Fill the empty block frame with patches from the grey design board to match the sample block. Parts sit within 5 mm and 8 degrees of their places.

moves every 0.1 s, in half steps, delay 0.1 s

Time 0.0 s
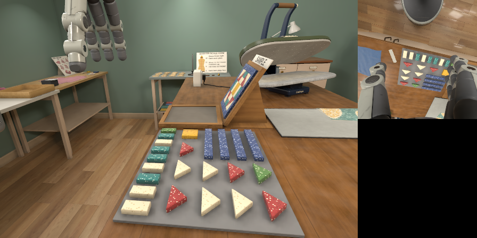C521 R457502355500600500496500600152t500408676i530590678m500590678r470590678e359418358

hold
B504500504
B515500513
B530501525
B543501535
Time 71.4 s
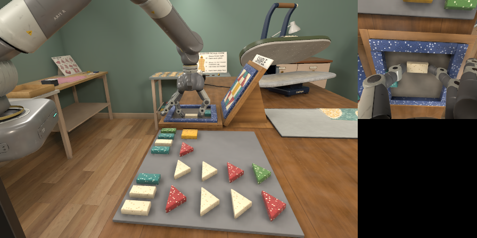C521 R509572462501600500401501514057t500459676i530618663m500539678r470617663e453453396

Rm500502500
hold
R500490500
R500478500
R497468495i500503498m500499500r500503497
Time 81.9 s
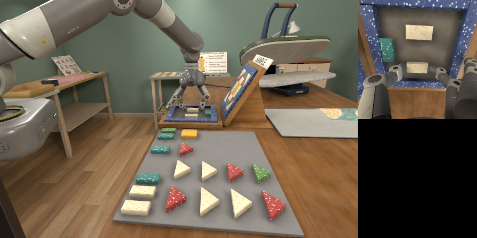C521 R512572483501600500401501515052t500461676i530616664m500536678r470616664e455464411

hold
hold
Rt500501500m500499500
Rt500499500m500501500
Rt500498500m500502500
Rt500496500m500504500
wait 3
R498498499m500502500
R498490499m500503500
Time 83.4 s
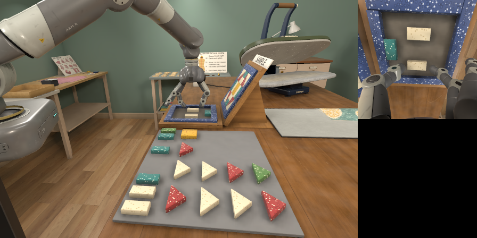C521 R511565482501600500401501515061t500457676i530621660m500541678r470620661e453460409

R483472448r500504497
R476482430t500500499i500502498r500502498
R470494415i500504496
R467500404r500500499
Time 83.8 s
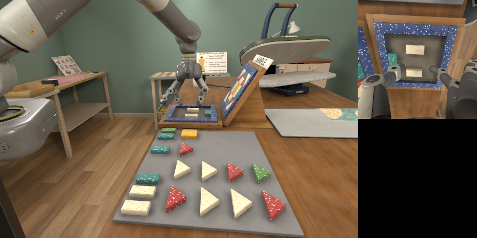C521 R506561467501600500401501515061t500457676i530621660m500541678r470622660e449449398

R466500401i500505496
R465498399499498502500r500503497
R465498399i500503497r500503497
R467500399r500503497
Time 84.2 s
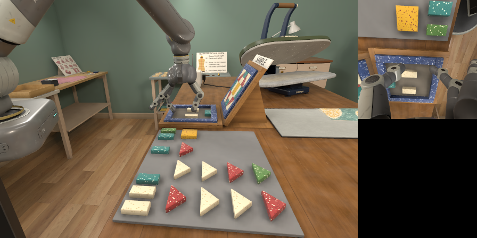C521 R499561447501600500401501514061t500457675i530625657m500541678r470619662e443440387

R467500399r500503497
R466500401r500503497
R464500401r500503497
R465504399
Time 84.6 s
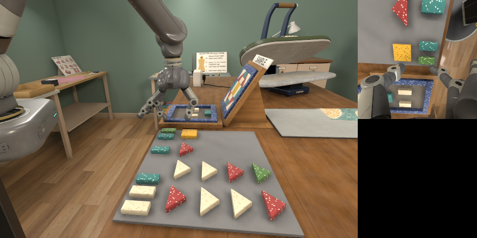C521 R490561422501600500401501514061t500457675i530625657m500541678r470616664e431429373

R467510399r500505496
R469514406r500506495
R470518415499500502500
R476516431r500505496
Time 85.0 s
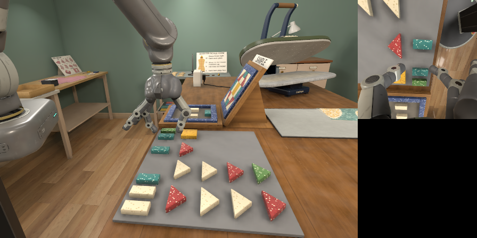C521 R483564402501600501401501513061t500457675i530625657m500541678r470618663e423425366

R481514446r500505496
R490510465r500505496
R493508481r500503497
hold
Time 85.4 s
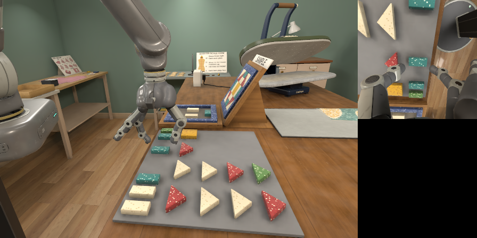C521 R480567393500600501401500514061t500457675i530625657m500541678r470623659e421424363

hold
R500500500
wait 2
R500506500
R500514500
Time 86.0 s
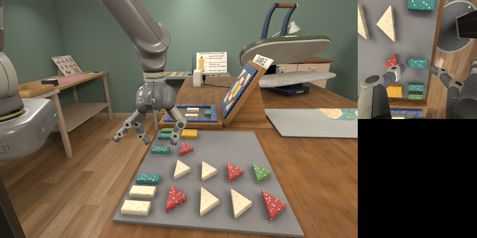C521 R480567393500600500401500514061t500457675i530625657m500541678r470624657e421425363

R500520500499498502500
R500522500
R500520500500500500500
R500514500
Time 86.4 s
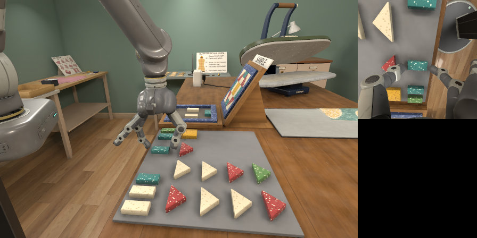C521 R480572393499600500401499513061t500457675i530625657m500541678r470624657e425427363

R500508500
R498504499
R498502499
hold
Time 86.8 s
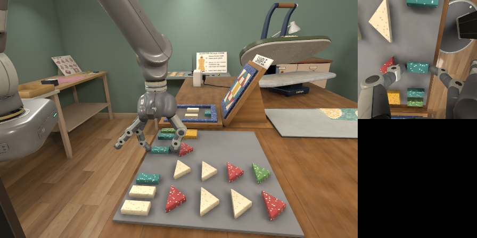C521 R480573393500600500401500513061t500457675i530625657m500541678r470624657e426427363

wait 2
Rt500504500m500495500
hold
Rt500504500
Rt500504500m500495500
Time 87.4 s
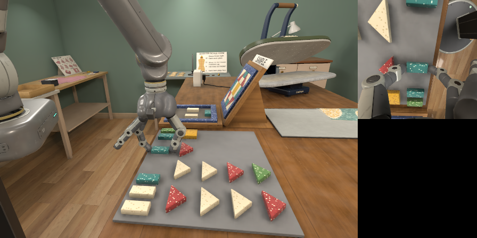C521 R480573393500600500401500513053t500461675i530625657m500537678r470624657e426427363

Rt500504500m500495500
Rt500501500i500499501m500497500
Rt500502500i500494505m500496499r500495504
Rt500503500i500493506m500494499r500493506
Ri500492506r500492506
R500498500i500492506m500495499r500493506
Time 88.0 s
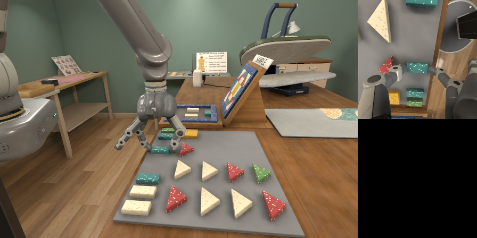C521 R480573393500600500401500513052t500461676i530619661m500536678r470619661e426427363

R500492500i500493505r500493505
R500486500
R501476503
R504466508
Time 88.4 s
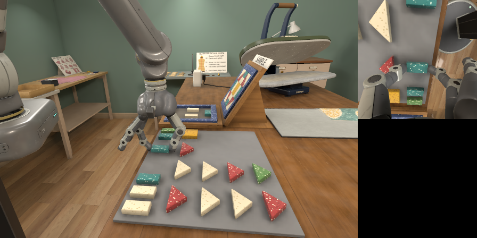C521 R480571393500600500401500513052t500461676i530612667m500536678r470611667e424426363

R510462520
R518462537
R526470557
R532482573
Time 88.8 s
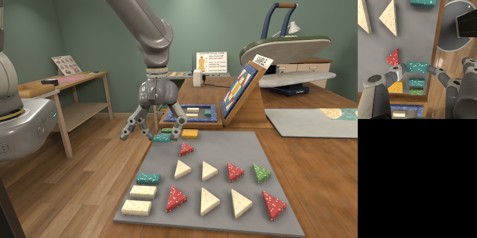C521 R483563399500600500401500513052t500461676i530612667m500536678r470611667e422425365

R537494583
R539498590
R540500592
R540500592501500498500
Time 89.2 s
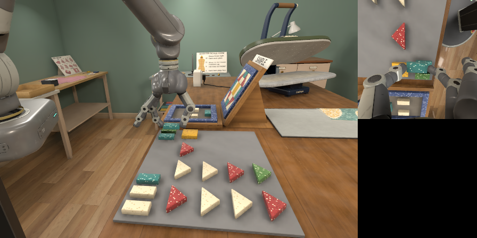C521 R491561418499600500401499513052t500461676i530612667m500536678r470611667e433430372

R540504592
R540508592
R539512588
R537514583
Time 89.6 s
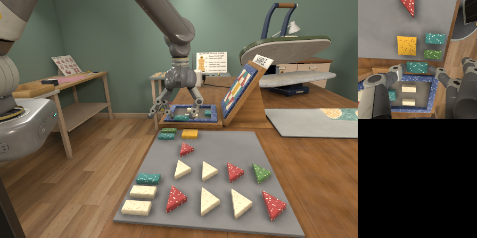C521 R500563438499600500401499513052t500461676i530612667m500536678r470611667e444439382

R530516570
R524516556
R517512539
R511508524
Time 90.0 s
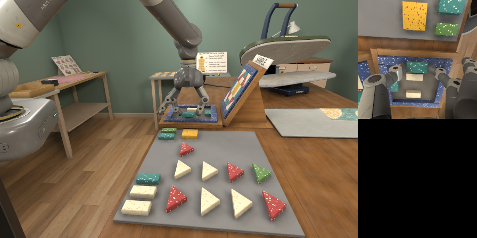C521 R507566453499600500401500513052t500461676i530612667m500536678r470611667e450447390

R505504512
R503500503501502498500
hold
hold
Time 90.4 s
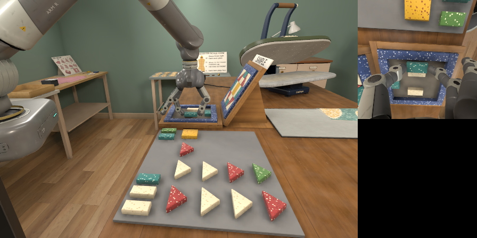C521 R508567455500600500401500514052t500461676i530612667m500536678r470611667e450448392

hold
hold
R498504499500498500500m500497499
R498508499
R498512499t500502499i500501499m500497500r500502499
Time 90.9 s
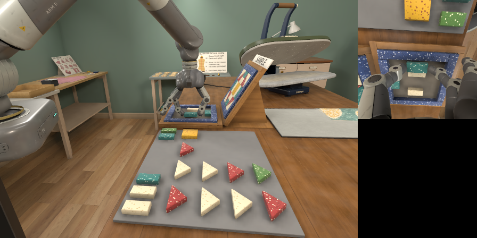C521 R508568455500600500401500513052t500461676i530612667m500536678r470611667e451448392

R500514500i500502499
R500514500i500503498m500497500r500503498
R500514500
R498510499i500502499r500502498
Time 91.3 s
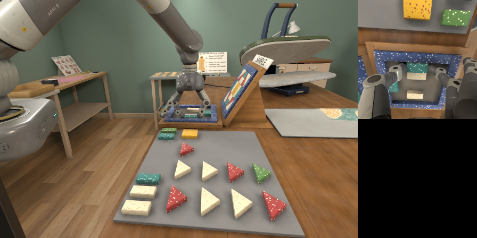C521 R508571455500600500401500513052t500461676i530614665m500536678r470614666e452450392

R500506500
R500502500t500502500i500501499r500502499
Ri500501499
hold
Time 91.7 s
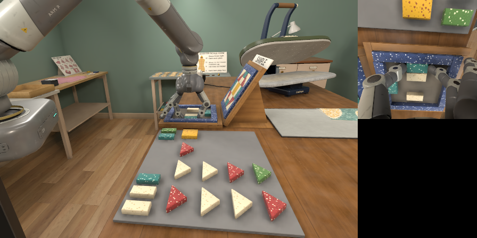C521 R508572455500600500401500513052t500461676i530616664m500536678r470617664e452450392

Ri500501499r500501499
Rt500501500m500498500
Rm500499500r500501499
Rt500499500m500501500r500500501
Rt500498500m500502500
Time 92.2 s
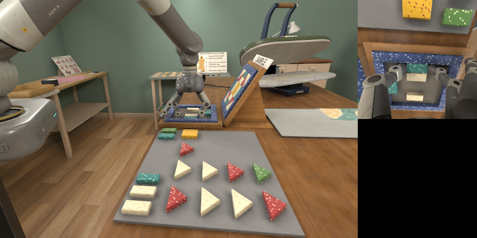C521 R508572455500600500401500513053t500460676i530616663m500537678r470618663e452450392

Rt500497500m500504500
Rt500497500i500500501m500503500
Rt500498500m500503500
Rt500499500
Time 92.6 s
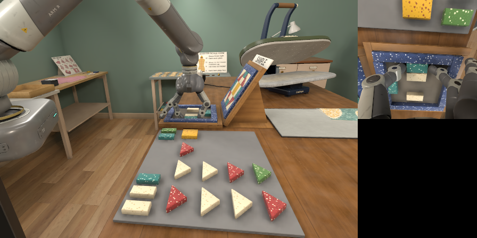C521 R508572455500600500401500513058t500458676i530617663m500539678r470615665e452450392

R500498500m500502500
R500490500
R500478500i500502498r500504496
R500468494i500505495r500505496
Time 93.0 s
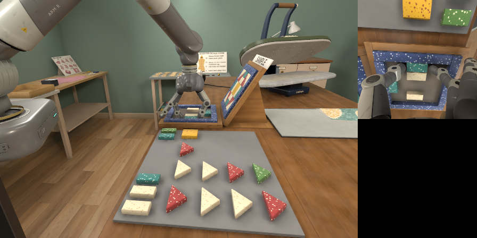C521 R507569455500600500401500513060t500458676i530617664m500541678r470615665e451449392

R498462485i500507494
R496466465i500506495r500505496
R495472448i500504497r500505496
R493488429r500505495
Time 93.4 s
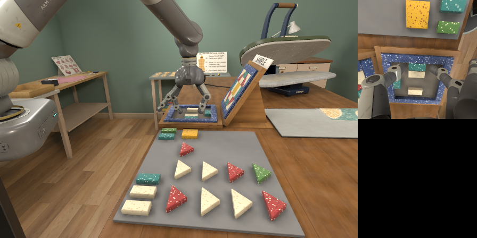C521 R507562448501600500401501513060t500458676i530624658m500541678r470620661e447443387

R493504416
R492514412r500505496
R493518416r500503497
R493518429
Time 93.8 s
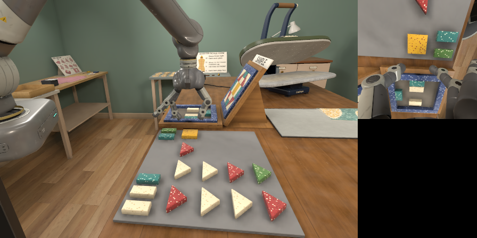C521 R505564429501600500401501513060t500458676i530624657m500541678r470621660e443438377

R495514444499500502500r500505496
R496510465r500503497
R498508480
Rr500505496
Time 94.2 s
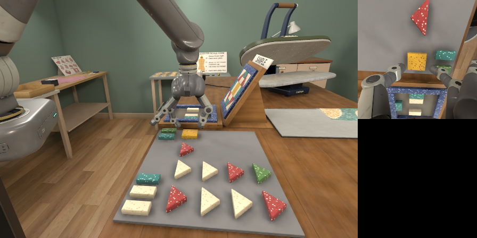C521 R504567421500600500401500513060t500458676i530624657m500541678r470620661e442438372

Rr500503497
hold
Rr500505496
Rr500503497
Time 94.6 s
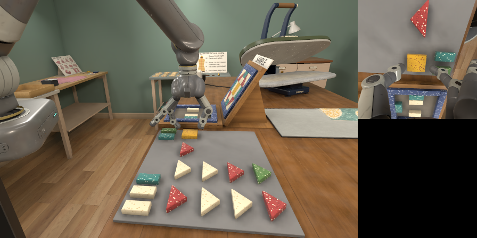C521 R504567420500600500401500513060t500458676i530624657m500541678r470619662e442438373

hold
Rr500505496
Rr500503497
hold
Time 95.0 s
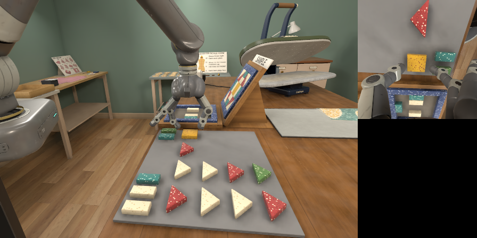C521 R504567420500600500401500513060t500458676i530624657m500541678r470621661e442438373

R503506499r500505496
R503516499r500505496
R503522499
R503522499r500503497
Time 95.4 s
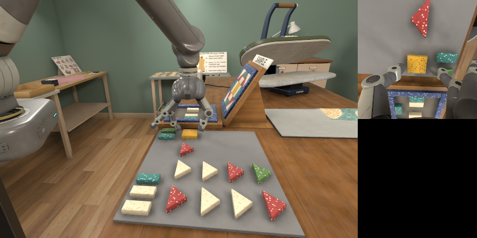C521 R505570420500600500401500513060t500458676i530624657m500541678r470623659e444439373

R500518500
R500514500500502500500
R500508500r500501499
R501504498
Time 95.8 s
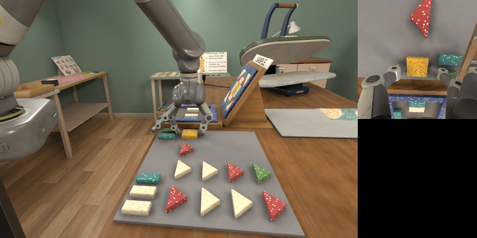C521 R505573420500600500401500514060t500458676i530624657m500541678r470624657e446441373

hold
Rm500499500
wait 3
Rt500505500m500495500
hold
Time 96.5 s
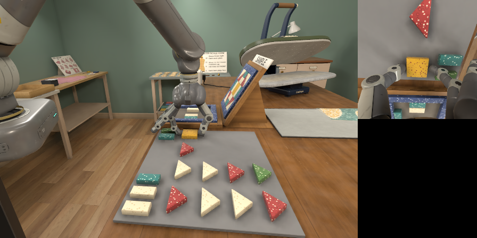C521 R505573420500600500401500514059t500458676i530624657m500540678r470624657e446441373

Rt500505500m500495500
Rt500505500m500495500
Rt500502500m500497500r500499501
Rt500502499i500497503m500495499r500494505
Rt500503499i500495504m500494499r500493506
R500498500i500494505r500492506
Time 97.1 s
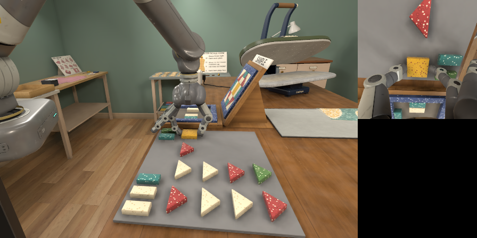C521 R505573420500600500401500514052t500462676i530623659m500537678r470621660e446441373

R502492501i500495504r500493506
R500484500i500494504r500493505
R499476504
R499466508i500495503r500499500
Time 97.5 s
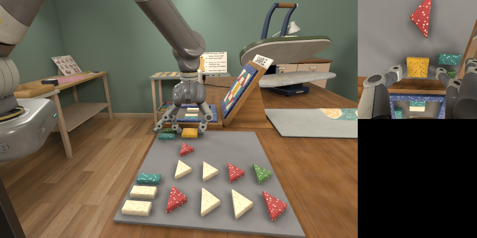C521 R505571420500600500401500514052t500462676i530615665m500537678r470613667e444439373

R502462521i500496503r500499500
R504462539
R507470557
R507484571
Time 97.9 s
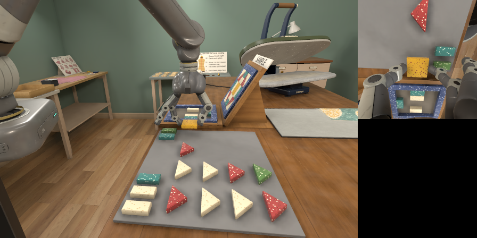C521 R505563427500600500401500514052t500462676i530611668m500537678r470611667e443438376

R507494584
R509498591
R509502591
R509506591
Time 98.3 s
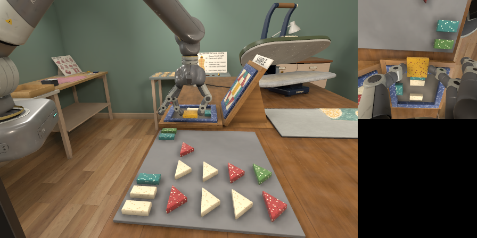C521 R507561445499600500401499514052t500462676i530610668m500537678r470610667e448444387

R508512588
R507516584501500498500
R507516571
R507516557
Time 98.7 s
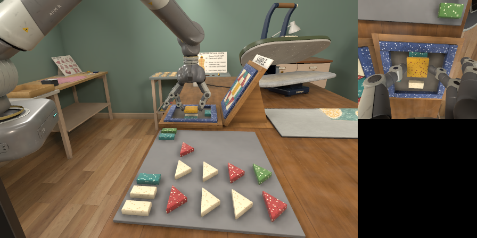C521 R509564464500600499401500514052t500462676i530610668m500537678r470610667e452452399

R504512539
R503508524
R501502511
R499500504
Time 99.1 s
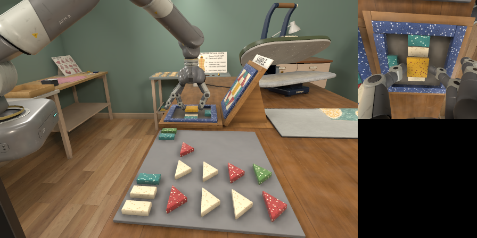C521 R510567472500600499401500514052t500462676i530610668m500537678r470610667e453456403

hold
R500500500
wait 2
R500502500i500501499m500496499
R502506501501502498500r500501499
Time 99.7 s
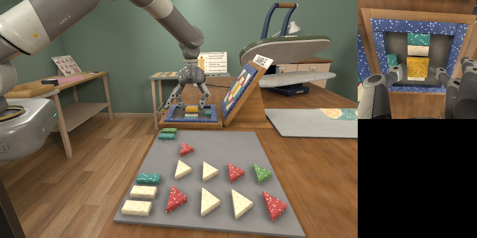C521 R510567473500600500401500514052t500462676i530610668m500537678r470610667e453456403

R502512501t500502500i500502498r500502499
R500516500i500503498r500503498
R498516499i500503498r500503498
R500514500i500503498m500497500
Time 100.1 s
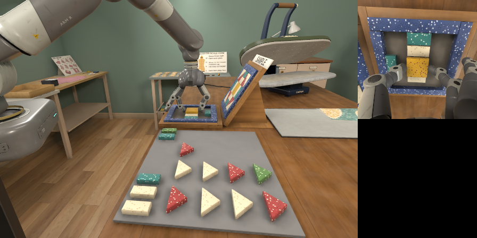C521 R510570473501600500401501515052t500461676i530613666m500536678r470613666e454457404

R501510498r500502499
R501506498i500502499r500502499
Ri500502499
hold
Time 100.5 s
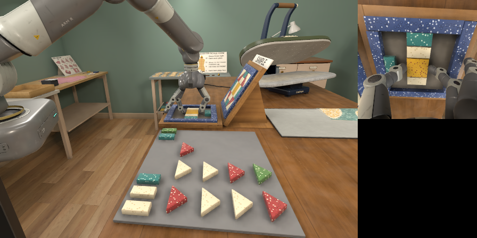C521 R510572473501600500401501515053t500461676i530616664m500537678r470616664e454458404

hold
Rt500501500m500498500
Rt500501500m500500501
Rt500498500m500502500
Rt500497500m500503500
Rt500496500m500504500
Rm500503500
Rm500503500
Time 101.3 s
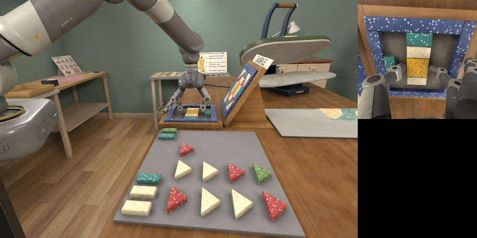C521 R510572473501600500401501515059t500458676i530616664m500540678r470616664e454458404

Rt500499500
R500496500m500502500
R500486500
R499472497i500503498m500500499r500503498
R495462490i500505496m500499500r500506495
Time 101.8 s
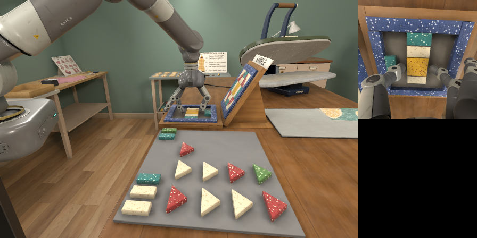C521 R510569472501600500401501515061t500457676i530617663m500542678r470617664e453457403

R488462477i500506495r500506495
R481468460i500504496r500505495
R473478439i500505496r500504497
R464488422i500505496
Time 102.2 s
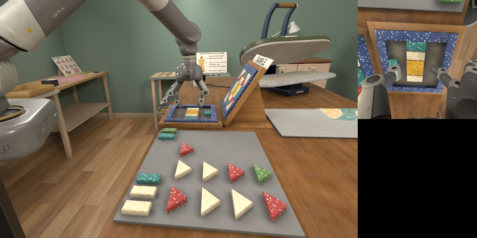C521 R506562464501600500401501515060t500457676i530621660m500541678r470623658e449448396

R459496410499498502500
R455500404i500501499
R454504401i500501499
R454506401
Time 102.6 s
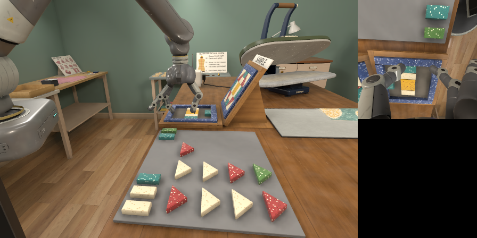C521 R496562443501600500401501514060t500457676i530623659m500541678r470624658e440436383

R455512404
R457516411
R463518423i500502498
R471516438499500502500
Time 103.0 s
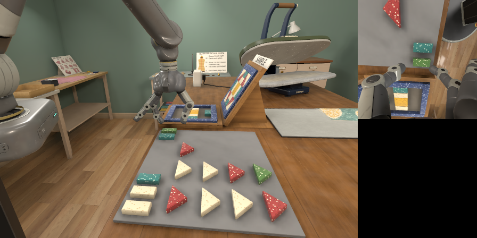C521 R487565423501600500401501514060t500457676i530623659m500541678r470624658e431430374

R480512456
R489508474
R495504488i500503497
R499502496
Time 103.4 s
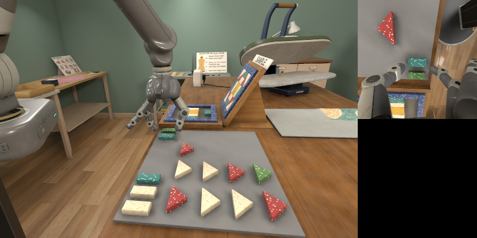C521 R484567417501600500401500514060t500457676i530623659m500541678r470624658e429428372

hold
hold
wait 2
R501508498
R499516497
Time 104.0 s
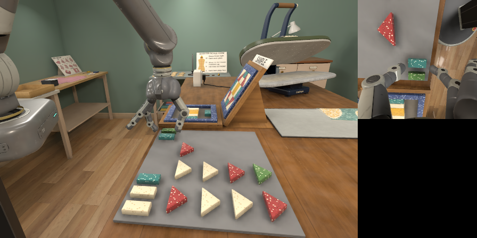C521 R484568416500600500401500514060t500457676i530622659m500541678r470624658e430429372

R500520500
R500522500500498500500
R500520500
R500514500
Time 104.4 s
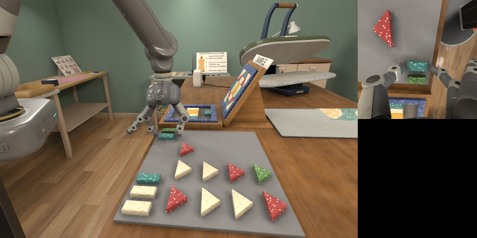C521 R484572416500600500401500513060t500457676i530622659m500541678r470624658e433431372

R500508500
hold
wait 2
Rt500505500i500502498m500495500
hold
